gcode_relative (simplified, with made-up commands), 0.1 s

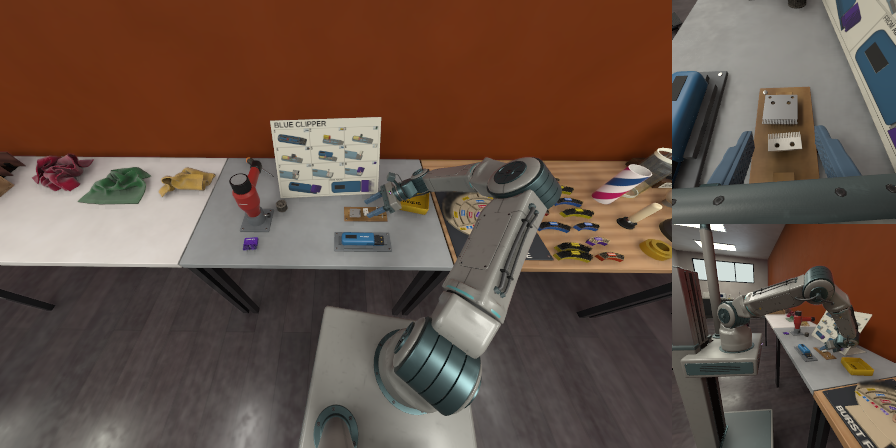R 594 124 40, -16 77 -62, 98 21 1, 61. Base. Camera -4 162 730, 58 9 -81, 16 -99 0

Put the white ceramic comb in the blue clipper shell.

G91 G1 X-0.2 Y1.2 Z-2.5
